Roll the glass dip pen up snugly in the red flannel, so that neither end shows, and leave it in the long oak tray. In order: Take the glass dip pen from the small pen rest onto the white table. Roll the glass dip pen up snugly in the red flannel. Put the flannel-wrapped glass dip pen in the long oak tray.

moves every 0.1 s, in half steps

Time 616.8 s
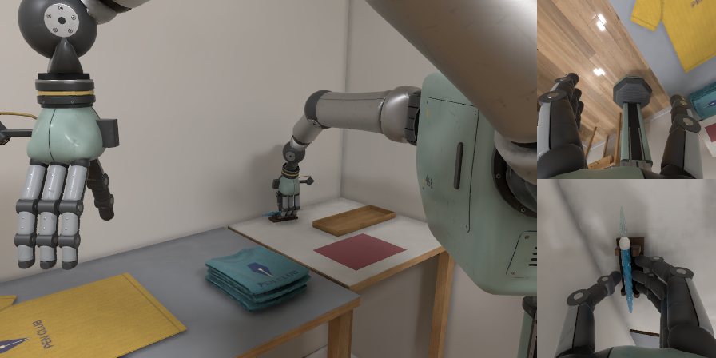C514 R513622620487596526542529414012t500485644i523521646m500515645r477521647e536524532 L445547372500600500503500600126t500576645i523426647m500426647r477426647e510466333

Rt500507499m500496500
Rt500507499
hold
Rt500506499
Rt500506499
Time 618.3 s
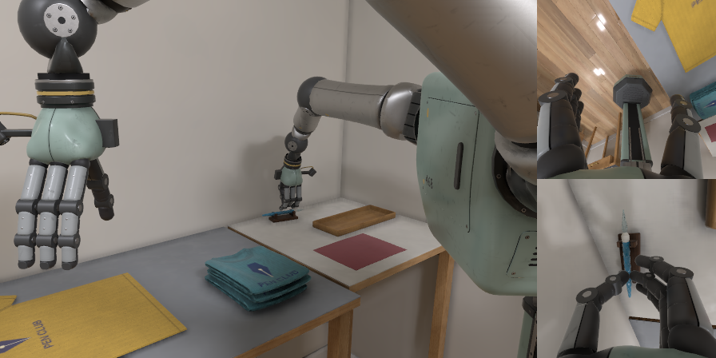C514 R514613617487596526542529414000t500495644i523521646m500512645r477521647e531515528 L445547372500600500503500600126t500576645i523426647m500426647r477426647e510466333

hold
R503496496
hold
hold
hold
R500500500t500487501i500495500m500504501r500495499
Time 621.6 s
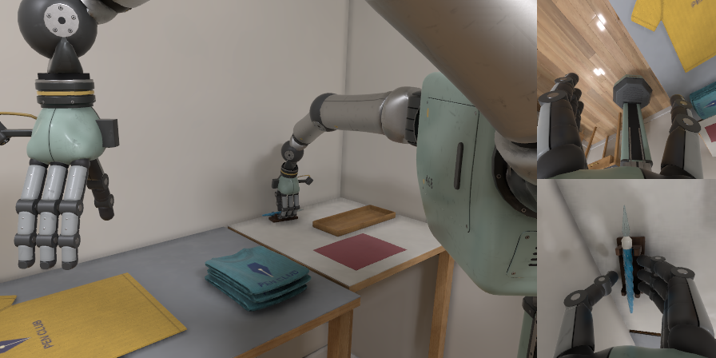C514 R513622620488597523543526413025t500480645i523524647m500523647r477524647e540526534 L445547372500600500503500600126t500576645i523426647m500426647r477426647e510466333

R503498496t500509498
Rt500508498
Rt500508498
Rt500508498
Rt500507498
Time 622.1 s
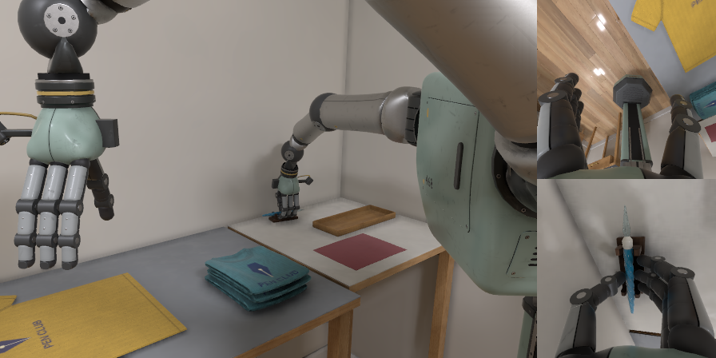C514 R513622620488597523543526413011t500490642i523524647m500519646r477524647e540526534 L445547372500600500503500600126t500576645i523426647m500426647r477426647e510466333

Rt500507498
Rt500506499
Rt500505500m500498500r500499500
Rt500505500m500497500
Rt500506499
Rt500506499
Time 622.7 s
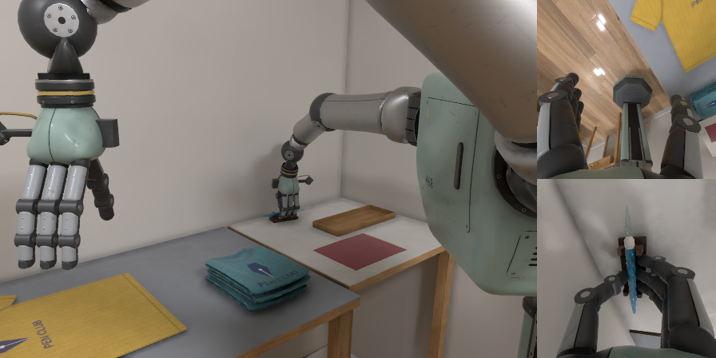C514 R513622620488597523543526413008t500494643i523524647m500520647r477524647e540526534 L445547372500600500503500600126t500576645i523426647m500426647r477426647e510466333

R503496496
R503494496
R503490496
R503484496
R503478496
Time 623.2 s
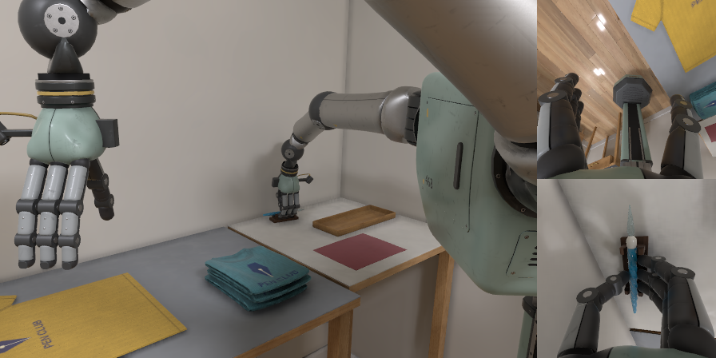C514 R513621620488597523543526413008t500496644i523524647m500522648r477524647e539525534 L444547372500600500503500600126t500576645i523426647m500426647r477426647e510466333

R503476494
R503474494
R501476496
R503482496
R503488496
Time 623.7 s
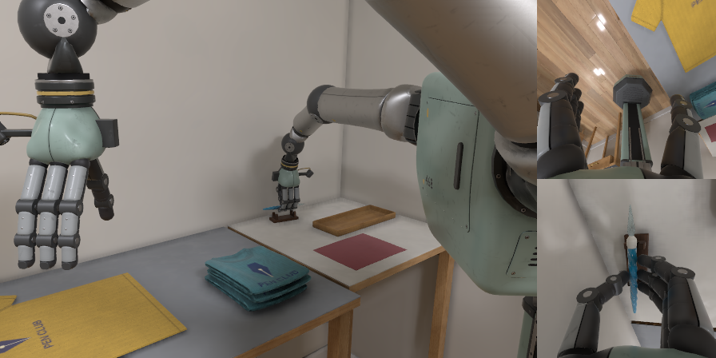C514 R513616620488597523543526413008t500496644i523524647m500522648r477524647e538521533 L445547372500600500503500600126t500576645i523426647m500426647r477426647e510466333

hold
hold
hold
R505494491
R511490481
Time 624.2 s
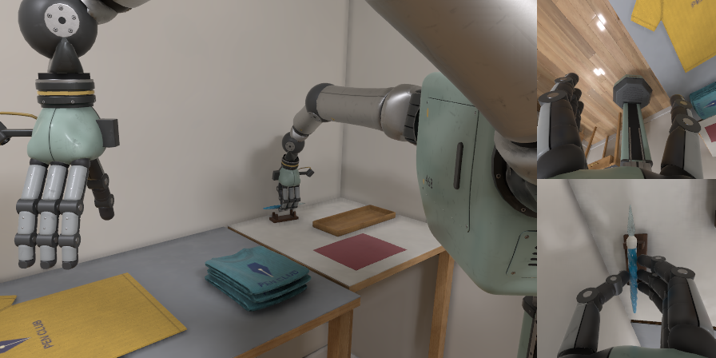C514 R513615619488597523543526413008t500496644i523524647m500522648r477524647e537520532 L445547372500600500503500600126t500576645i523426647m500426647r477426647e510466333

R519488466498498500500
R528486453498496500500
R544486439498494498500
R556486429496492497500
R563488424494488497500e466470465
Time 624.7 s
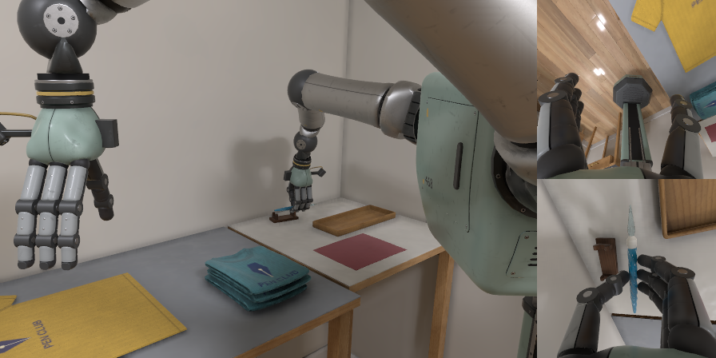C514 R524612605488597521547524415008t500496644i523524647m500522648r477524647e525512523 L444547372500600500503500600126t500576645i523426647m500426647r477426647e510466333

R569494420495486495500
R573496419495486495500
R573496419495486495500
R571498417492488497500
R570500416492490497500
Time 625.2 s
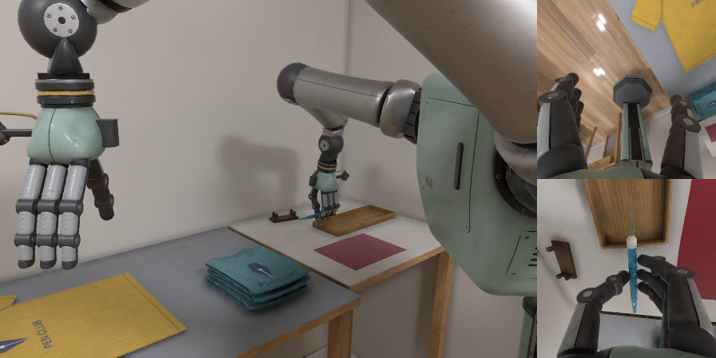C514 R542611583489598515558518421008t500496644i523524647m500522648r477524647e518508516 L444547372500600500503500600126t500576645i523426647m500426647r477426647e510466333

R571502417495494495500
R569502418495496495500
R568502416494498497500
R568504414494500497500
R568506416495500495500
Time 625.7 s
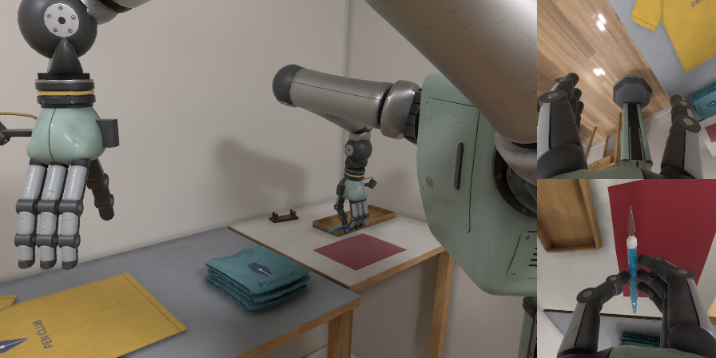C514 R561613560492599510561513422008t500496644i523524647m500522648r477524647e516509513 L445547372500600500503500600126t500576645i523426647m500426647r477426647e510466333

R567504418495500495500
R560502427494500497500e511496511
R550502440e518474516
R536502456496500497500e517480512
R524502473e507492505
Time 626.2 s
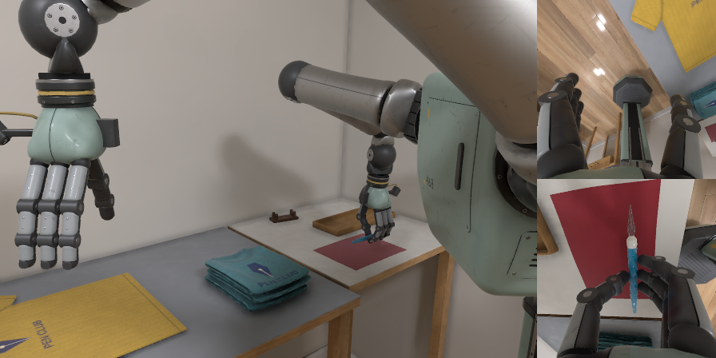C514 R574614544494600507561509421008t500496644i523524647m500522648r477524647e519507516 L445547372500600500503500600126t500576645i523426647m500426647r477426647e510466333

R512500485e500500500
R505498493
hold
hold
hold
R502510498
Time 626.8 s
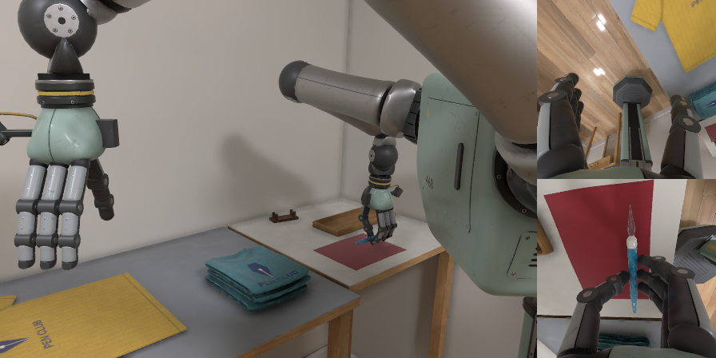C514 R574614543495600507561509421008t500496644i523524647m500522648r477524647e519507516 L445547372500600500503500600126t500576645i523426647m500426647r477426647e510466333

R502526498500498500500
R502538498
R502542498500496500500
R502536498
R503524496
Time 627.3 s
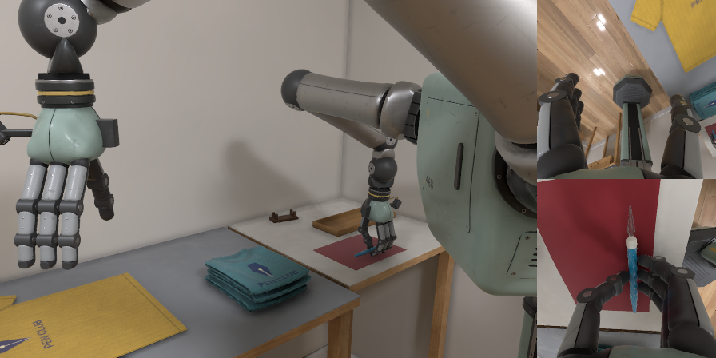C514 R575624543495600506563508423008t500496644i523524647m500522648r477524647e521512519 L445547372500600500503500600126t500576645i523426647m500426647r477426647e510466333

R502514498
R502508498
R502504498
hold
hold
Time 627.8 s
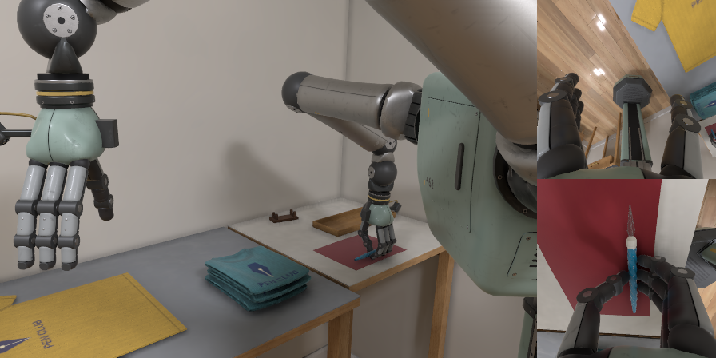C514 R575625543495600506563508423008t500496644i523524647m500521647r477523647e521513520 L445547372500600500503500600126t500576645i523426647m500426647r477426647e510466333

Rt500496499m500503500
Rt500493502m500504500
Rt500490503m500505500
Rt500490503m500504501
Rt500490503m500502501
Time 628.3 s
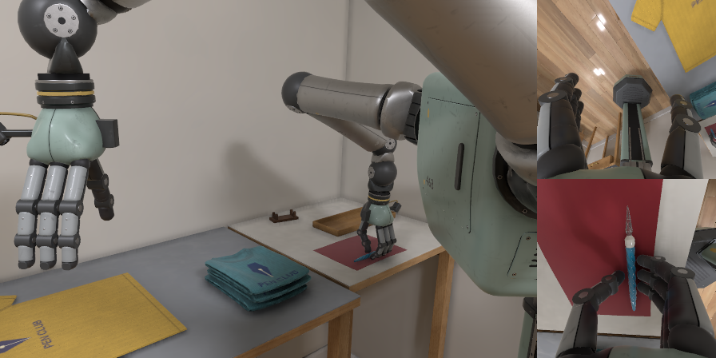C514 R575625543495600506563508423019t500487646i523524647m500523646r477523646e521513520 L445547372500600500503500600126t500576645i523426647m500426647r477426647e510466333

Rt500490502m500501500
Rt500490502
Rt500490501
Rt500491501
Rt500491501
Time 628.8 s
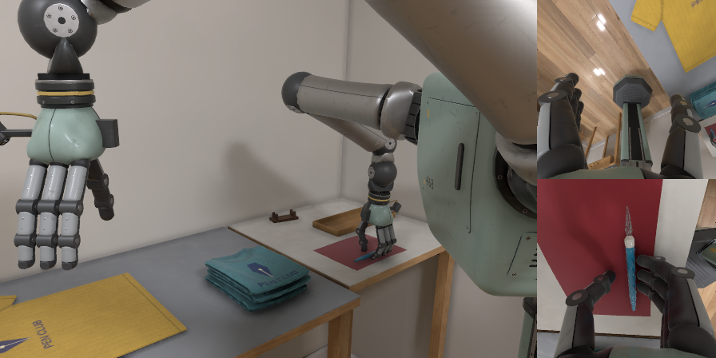C514 R575625543495600506563508423032t500474648i523523647m500523646r477523646e521513520 L445547372500600500503500600126t500576645i523426647m500426647r477426647e510466333

Rt500491500
Rt500492500
R502502498502500502500t500492500
R504502497507502507500t500492499
R507500493513502512500t500492499
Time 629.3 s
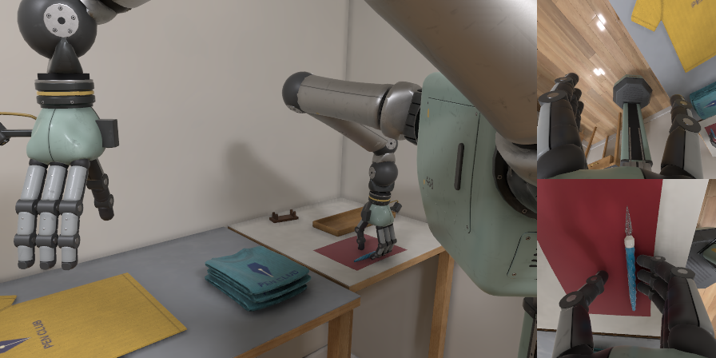C514 R575625543494600507563509423042t500463649i523523647m500523646r477523646e522513521 L444547372500600500503500600126t500576645i523426647m500426647r477426647e510466333

R509500489t500493499
R515502482t500492499
R520502472502500502500t500492499
R527502465t500492499
R531502462t500492499
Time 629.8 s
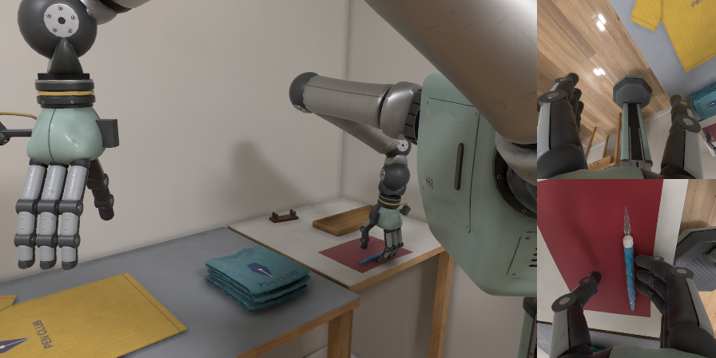C514 R579625538490599513562516423053t500451647i523522646m500522646r477521646e527513525 L444547372500600500503500600126t500576645i523426647m500426647r477426647e510466333

R531502462t500493498
R524502469t500494498
R519500478
R520490488505500505500t500497499
R525480495511500509500e560482536
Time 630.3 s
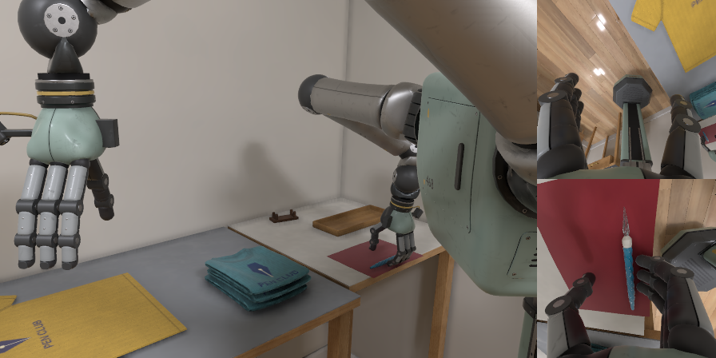C514 R585624532488598514561518423062t500444645i523523647m500523646r477522646e533515530 L444547372500600500503500600126t500576645i523426647m500426647r477426647e510467333

R535484482516500514500e608476557
R537494463520500517500e645488565
R527500467515500512500e613502543
R515500482507500505500e560504518
Re518498504
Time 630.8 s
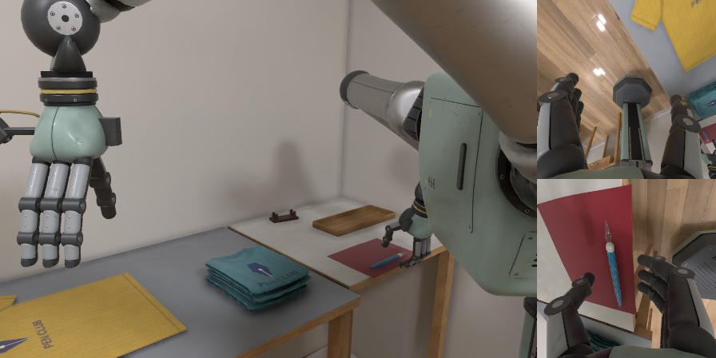C514 R591623527479594526559534426063t500443645i523524647m500524646r477523647e560512541 L445547372500600500503500600126t500576645i523426647m500426647r477426647e510467333

hold
hold
hold
hold
hold
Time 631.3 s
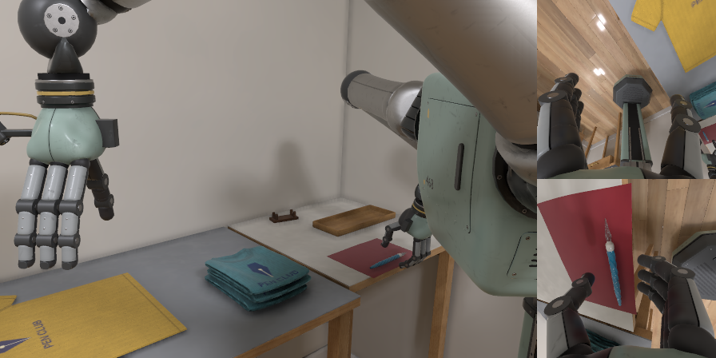C514 R591623527479594527559534427063t500443645i523524647m500524646r477523647e561512542 L445547372500600500503500600126t500576645i523426647m500426647r477426647e510467333

hold
R500500498
hold
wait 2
Ri500497499m500497500r500498500
hold
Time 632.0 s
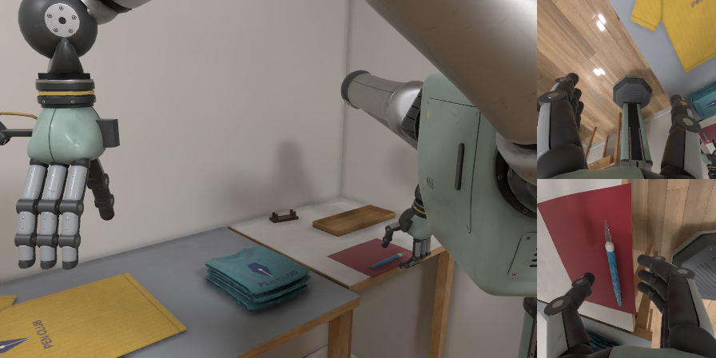C514 R591623527479594527559534427063t500443645i523524647m500524646r477523647e561512542 L445547372500600500503500600126t500576645i523426647m500426647r477426647e510467333

hold
hold
Ri500499500
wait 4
R504518497511500509500
R507536493520500517500e626552525
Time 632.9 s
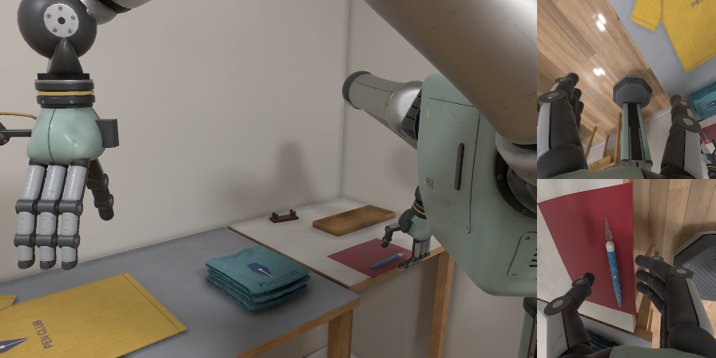C514 R591624527476593529558538428060t500443645i523521646m500521646r477521647e565514543 L444547372500600500503500600126t500576645i523426647m500426647r477426647e510467333

R509528495518500515500e615538515 Le496502501
R504512499511500509500e568514503 Le497504504
R497506496505500505500e538506499
R496504497506500503500e530504500 Le497502504
R498502502505500505500e528502500 Le500502502
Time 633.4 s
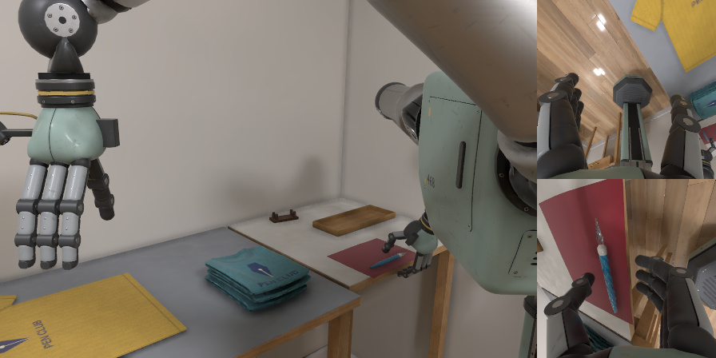C514 R591629527469587539554549432060t500443645i523521646m500521646r477521647e585520545 L444547372500600500503500600126t500576645i523426647m500426647r477426647e510467333

R498504502503500504500e527504497
R498502500503500504500e516500498 Le499500506
R498500502
R496492503
R497478504
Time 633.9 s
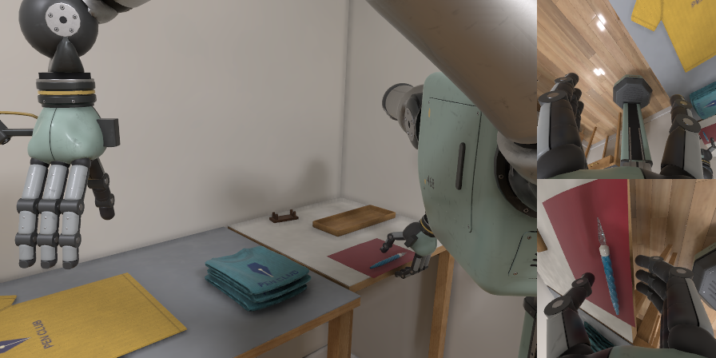C514 R590629528467585541553553433060t500443645i523521646m500521646r477521647e589520545 L445547372500600500503500600126t500576645i523426647m500426647r477426647e510467333

R500470502498500498500e486460498
R500472502e482466498
R498474502500500500500e484476498
R498472502502500502500e494480497
R497474506504500503500e503478496
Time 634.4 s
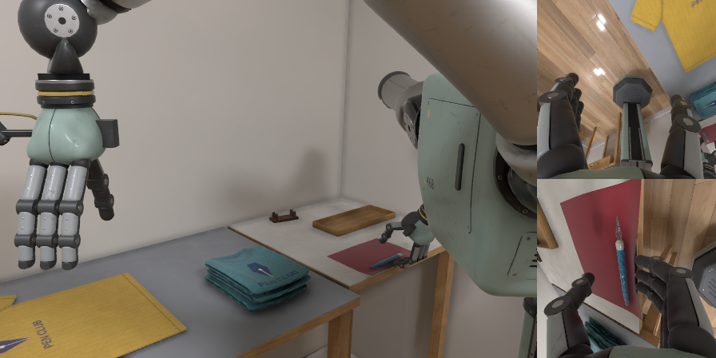C514 R589622529467585541553552433060t500443645i523521646m500521646r477521647e586512544 L445547372500600500503500600126t500576645i523426647m500426647r477426647e510467333

R495484509505500505500e508484499
R493494507e510490497
R496498503502500502500
hold
hold
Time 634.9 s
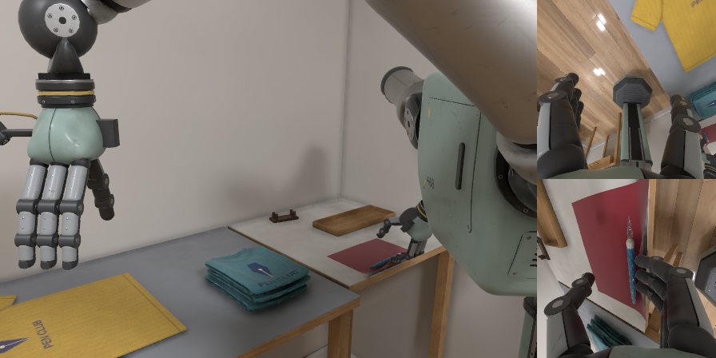C514 R588620531466584543552555434060t500443645i523521646m500521646r477521647e587510544 L445547372500600500503500600126t500576645i523426647m500426647r477426647e510467333

hold
hold
R505506495498500500500
R507512493496500497500
R505516495497500496500e490504501
R502516498497500496500
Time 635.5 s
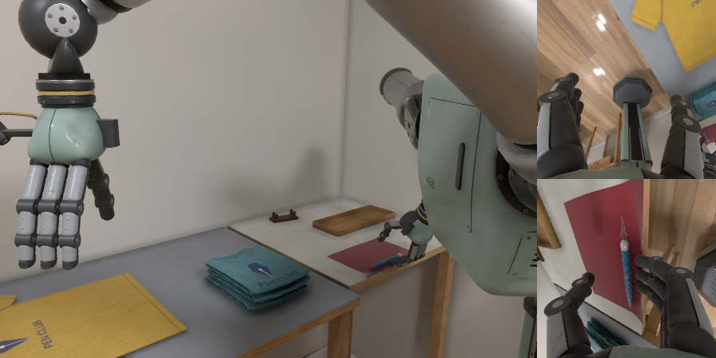C514 R588623530467585541553552433060t500443645i523521646m500521646r477521647e587510544 L445547372500600500503500600126t500576645i523426647m500426647r477426647e510467333

R500514500
R500508500498500500500
hold
hold
R500504500
hold
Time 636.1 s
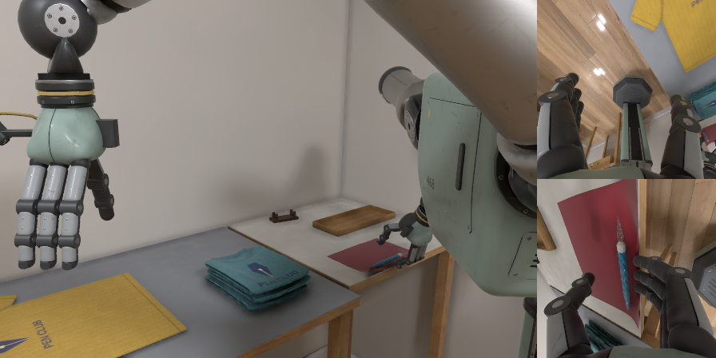C514 R588624530468586539554551432058t500443645i523519645m500518645r477518646e586510544 L445547372500600500503500600126t500576645i523426647m500426647r477426647e510467333

hold
R502504498500500500500e490508503
R505502495
R505502493498500498500
R505502493
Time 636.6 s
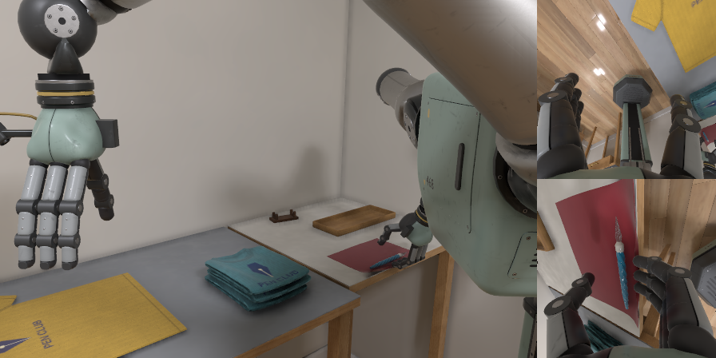C514 R589624530469587539554549432057t500443645i523518645m500518645r477518646e584510544 L444547372500600500503500600126t500576645i523426647m500426647r477426647e510467333

hold
hold
hold
hold
hold
hold
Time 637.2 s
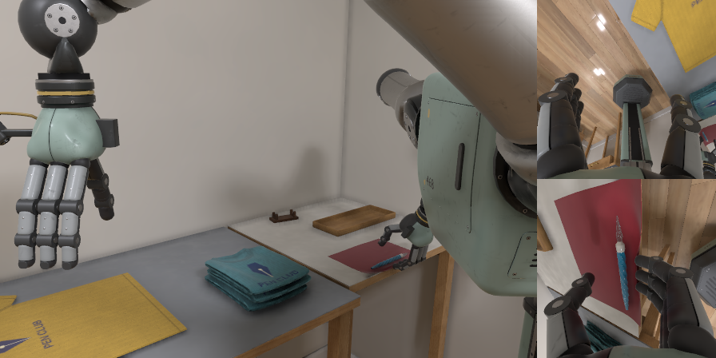C514 R589625530469587539554549432060t500443645i523521646m500521646r477521647e584511544 L445547372500600500503500600126t500576645i523426647m500426647r477426647e510467333

R505494495498500500500e488498500
R507490491496500497500
R514490484495500495500
R517492478493500495500
R514496484495500495500
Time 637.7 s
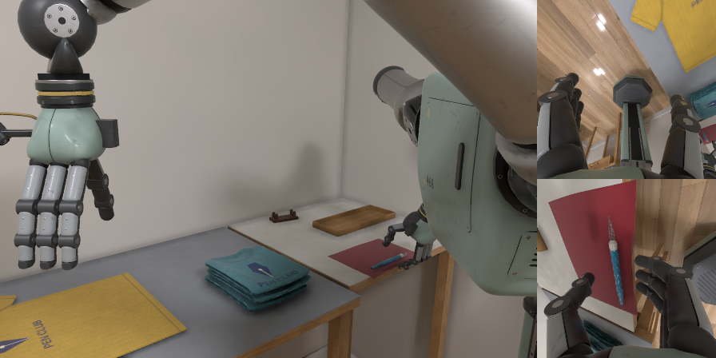C514 R592623526472590534556544430060t500443645i523521646m500521646r477521647e582509544 L445547372500600500503500600126t500576645i523426647m500426647r477426647e510467333

hold
hold
hold
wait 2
L502496498
R502500498e500502502 L502490498e499490504
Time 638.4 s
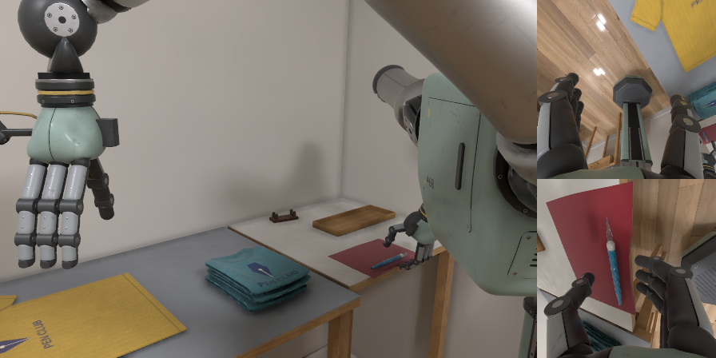C514 R592623526473590534556544430060t500443645i523521646m500521646r477521647e582509544 L445547372500600500503500600126t500576645i523426647m500426647r477426647e510467333

Re504500503 L503482496e499482504
R502500498e508496503 L503474496e498476502
Re510494503 L503470496e497474504
Re512490502 L502466498e497468504
Re514490502 L502464498e497464504
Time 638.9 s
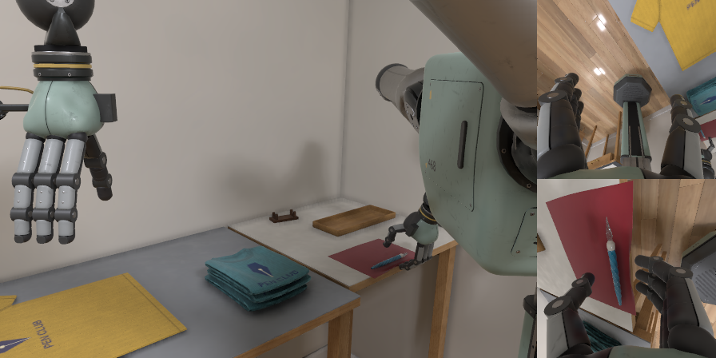C514 R592623526473590534556544430060t500443645i523521646m500521646r477521647e584508544 L445539372500600500503500600126t500576645i523426647m500426647r477426647e510460333

Re514488502 L502460498e497462504
Re512490502 L503458496e497462504
Re510488501 L503458496e499460504
Re510488499 L502460498e499462504
Re510488499 L502460498e497462504
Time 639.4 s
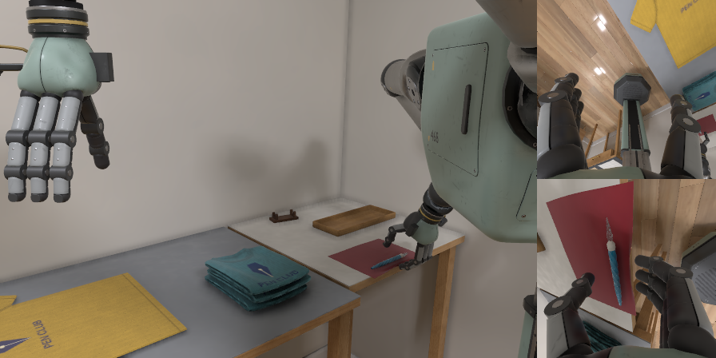C514 R592623526473590534556544430060t500443645i523521646m500521646r477521647e587505545 L444528372500600500503500600126t500576645i523426647m500426647r477426647e510449333

Re508490499 L502464498e498466502
Re508490499 L503470496e498470502
Re506492499 L503476496e497478504
R500496498e502492498 L503480496e499482504
L504486499e499490504
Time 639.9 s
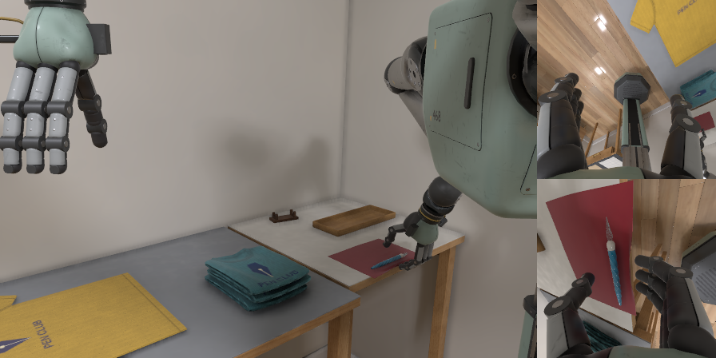C514 R592623526473590534556544430060t500443645i523521646m500521646r477521647e589503544 L444521372500600500503500600126t500576645i523426647m500426647r477426647e510441333

hold
hold
hold
hold
R499514496509498507500
R499528496517498512500
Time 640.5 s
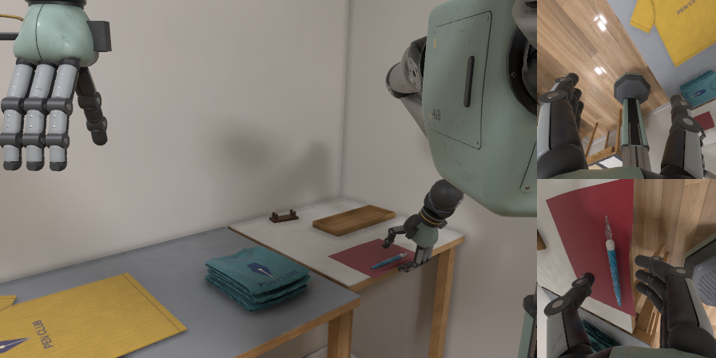C514 R591626526470588537555548432060t500443645i523521646m500521646r477521647e591506544 L444521372500600500503500600126t500576645i523426647m500426647r477426647e510440333

R500526500516500514500e539572483
R497516506515500512500e532550484
R497506508e517520492
R493496509502502500500 L501500496
R493488509496502497500
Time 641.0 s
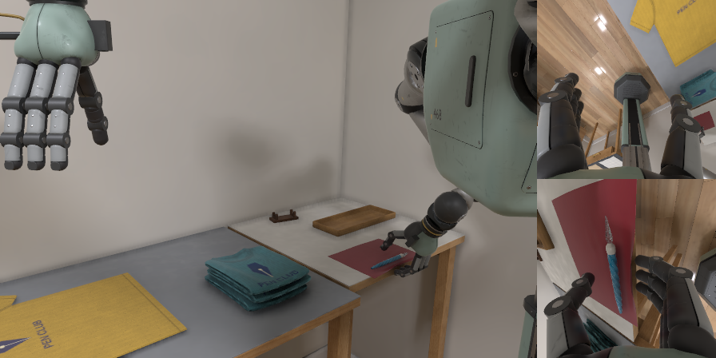C514 R590628528465583544552556435060t500443645i523521646m500521646r477521647e596516541 L445521372500600500503500600126t500576645i523426647m500426647r477426647e510441333

R496484503495500495500
R500480500495500495500
R502480498494500497500
R500480502496500497500
R495480505496500497500
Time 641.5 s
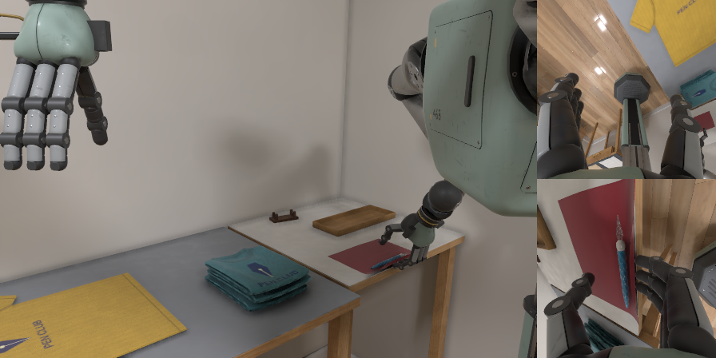C514 R589623529468586540554551433060t500443645i523521646m500521646r477521647e592508544 L445521372500600500503500600126t500576645i523426647m500426647r477426647e510440333

R491484511
R488488517
R491494511
R497496506
hold
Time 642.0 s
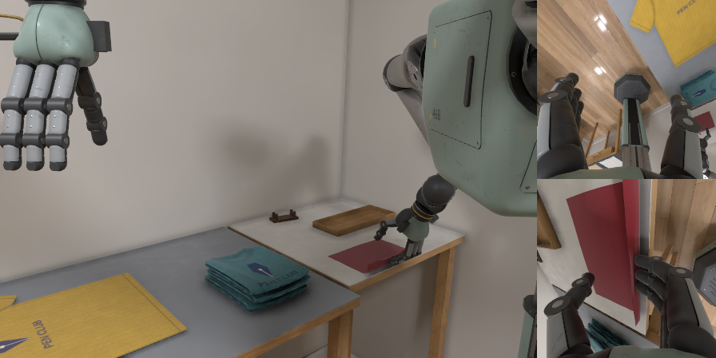C514 R587622532468586539554550432060t500443645i523521646m500521646r477521647e589502544 L444521372500600500503500600126t500576645i523426647m500426647r477426647e510440333

R502498498
hold
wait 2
R500494500502500500500
R500488500504500503500
R498490500509500507500
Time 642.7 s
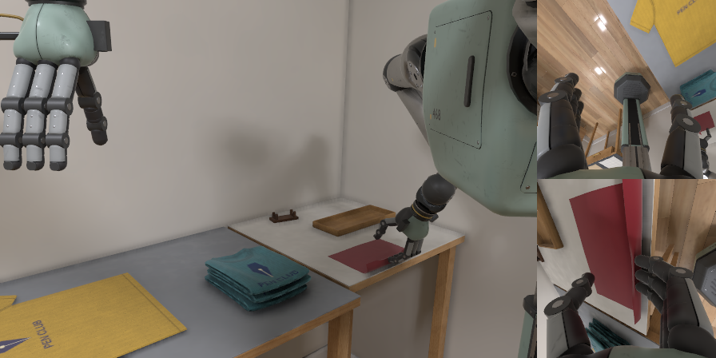C514 R586621533468586540554551433060t500443645i523521646m500521646r477521647e589502544 L444521372500600500503500600126t500576645i523426647m500426647r477426647e510440333

R500494500513500510500
R500496502511500509500
R500496502507500507500
R500498502505500505500
R498502498505498505500e519516494
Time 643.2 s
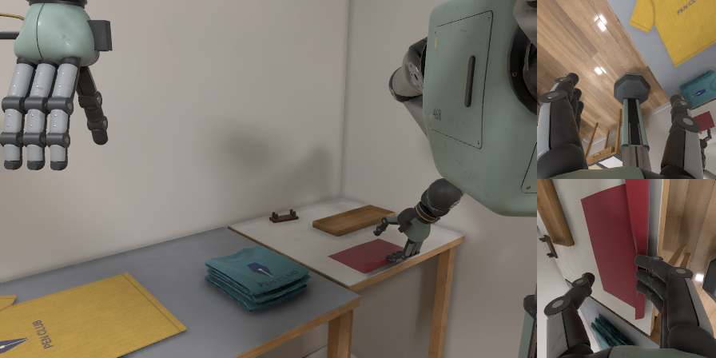C514 R586620534462580547550560437060t500443645i523521646m500521646r477521647e593509543 L445521372500600500503500600126t500576645i523426647m500426647r477426647e510440333

R497504496505498505500e529512494
R502498500505500505500e535504493
R499496508505502505500e523498497
R494496515e504494499
R490498513502500500500
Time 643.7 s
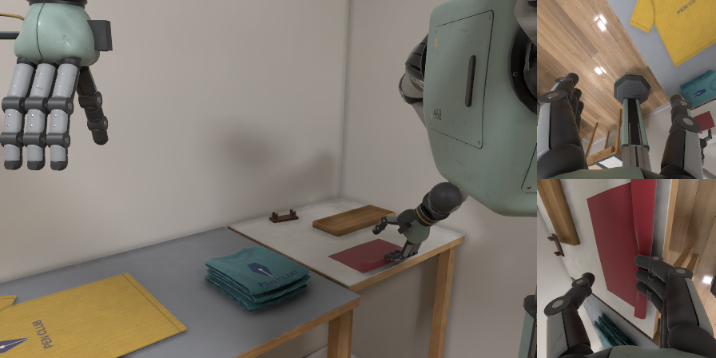C514 R584620535459577550548564440060t500443645i523521646m500521646r477520646e599510542 L445521372500600500503500600126t500576645i523426647m500426647r477426647e510440333

hold
hold
R502500498
hold
hold
